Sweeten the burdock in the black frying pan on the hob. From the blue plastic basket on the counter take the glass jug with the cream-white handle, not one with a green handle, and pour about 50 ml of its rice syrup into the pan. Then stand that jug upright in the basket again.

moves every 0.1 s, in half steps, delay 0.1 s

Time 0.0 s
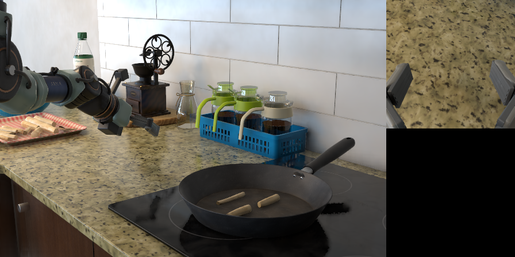C514 R466577552545558568587490451096e420524441

hold
B500504500
B499514500
B497527500
B496541500
B495552501
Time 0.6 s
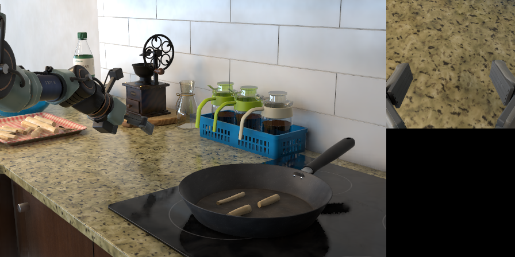C514 R459577559545558568587490451096e413524449

B495559501
B494562500
B494563500
B495560500
B495553501
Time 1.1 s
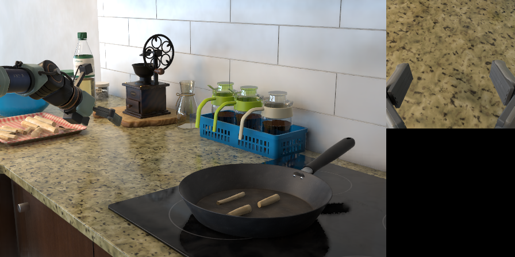C514 R436577583545558568587490451096e390524472

B496543501
B497532500
B498519500
hold
hold
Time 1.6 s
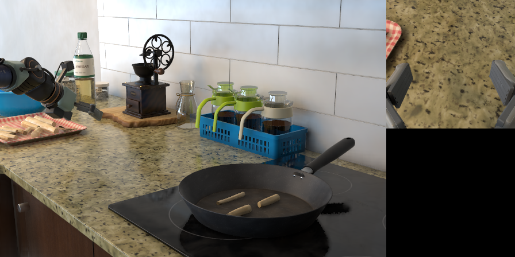C514 R425577594545558568587490452096e380524483

hold
hold
hold
R504494499505508505464
R510486497510516513500
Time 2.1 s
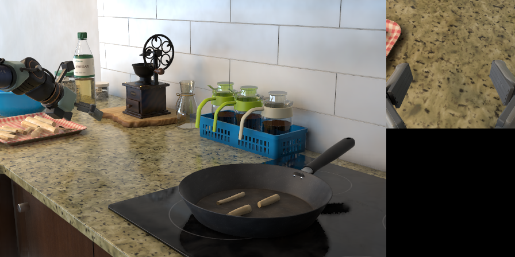C514 R426576593545558568586491450095e380524483

R521476495516530524500
R533468491523544535500
R543462490532552540500
R551462487536558543500
R561464485536560543500
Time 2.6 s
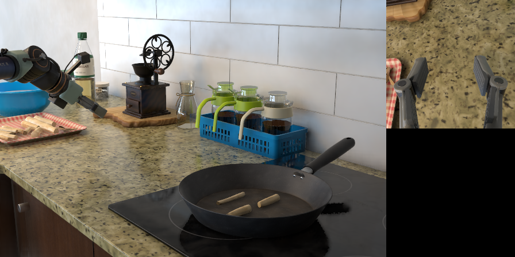C514 R435568591553558562556531423060e378524484

R566466484538560541500
R572468482540562541500
R572472480542560540500
R578476479544562538500
R580480479544562536500
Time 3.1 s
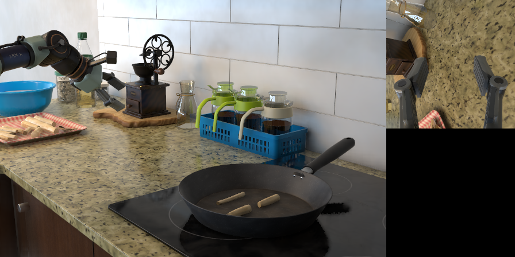C514 R454560586562559552493570429060e377525491

R584480480546562536500
R586484478545560534500
R588488477547560532500
R586490478547560532500
R584492478549560529500
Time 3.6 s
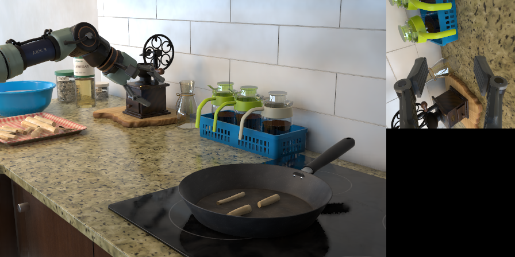C514 R477556580569560541442579482060e383527502

R586492478548562527500
R585494476550562527500
R584496478550560525500
R582498478554562523500
R578500481553562521500
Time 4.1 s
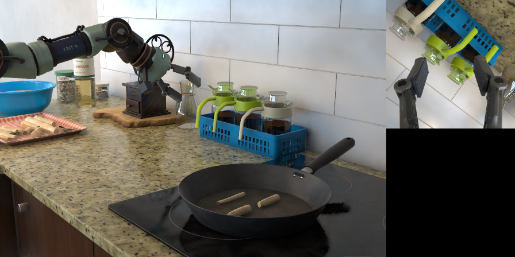C514 R499555574574560530435555552060e395526512

R574502479553562521500
R570502482553560519500
R558504484549554515500
R551504487544550512500
R537502491534538509500
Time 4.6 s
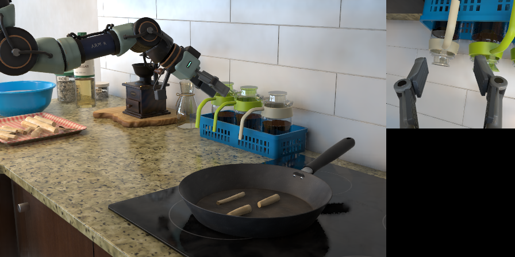C514 R517556570577561518469511594060e407523518

R523500495523524507500
R508502497510512503500
hold
hold
hold
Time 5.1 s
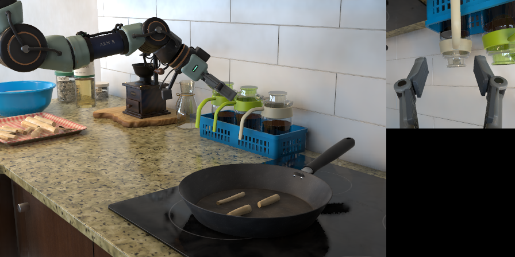C514 R520556569577561516480500598060e410523520

R509508505500500500476
R518516510
R533528516
R543540520
R551544521
